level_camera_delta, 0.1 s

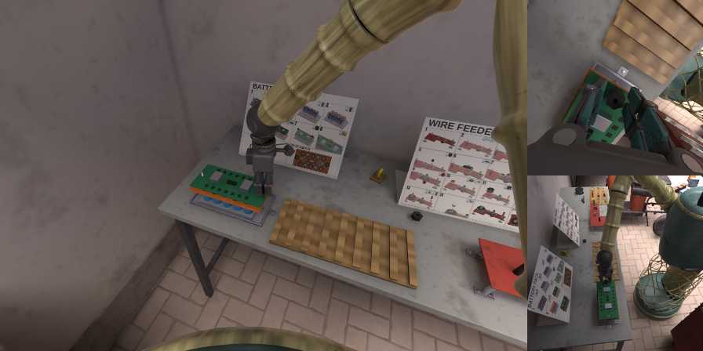R 1 548 538, 0 100 0, -10 0 -99, 38. Base. Camera 668, 0 68 73, 100 0 0

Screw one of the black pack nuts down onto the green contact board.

R498500500500494500500 B500500500
